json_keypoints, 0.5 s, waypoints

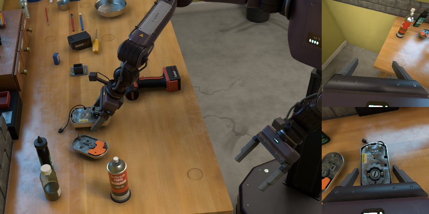R 599 -583 27, 37 -44 -82, -77 -64 0, 101. L 607 1 139, 67 -36 -64, -47 -88 0, 101. Camera 1370 293 1070, -59 -46 -66, -59 81 -3
{"right": {"points": [554.9, -530.1, 125.6, 645.5, -543.8, 27.3, 552.8, -621.5, 27.1]}, "left": {"points": [526.4, 44.4, 216.2, 578.7, -52.7, 139.3, 636.0, 53.9, 138.9]}}

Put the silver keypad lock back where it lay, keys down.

{"right": {"points": [541.4, -514.0, 182.5, 632.0, -527.7, 84.1, 539.3, -605.4, 83.9]}, "left": {"points": [526.4, 44.5, 216.3, 578.6, -52.6, 139.4, 635.9, 54.0, 139.0]}}
